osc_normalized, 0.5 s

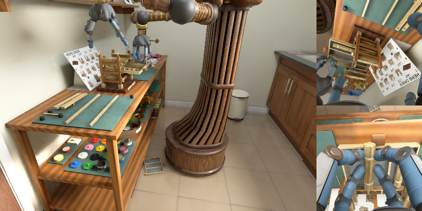R 496 127 1005, 4 -2 -100, 86 50 2, 28, tips 0 -24 179, 24 1 178, 1 23 178, -24 -1 178. L 674 405 1181, 5 -25 -97, 56 81 -18, 180, tips 0 100 179, 146 0 157, 0 -99 179, -145 0 158. Base. Camera 427 1475 1302, -3 -90 -44, -100 4 0

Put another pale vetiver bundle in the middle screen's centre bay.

[0.280, 0.047, -0.112, 0.000, 0.000, 0.000, 0.87, 0.000, 0.000, 0.000, 0.000, 0.000, 0.000, 0.000, 0.000, 0.000, 0.000, 0.000, 0.000, 0.001, -0.005, 0.001, 0.000, 0.000, 0.000, -0.84, 0.000, 0.000, 0.000, 0.000, 0.000, 0.000, 0.000, 0.000, 0.000, 0.000, 0.000, 0.000, 0.000, 0.000, 0.000]
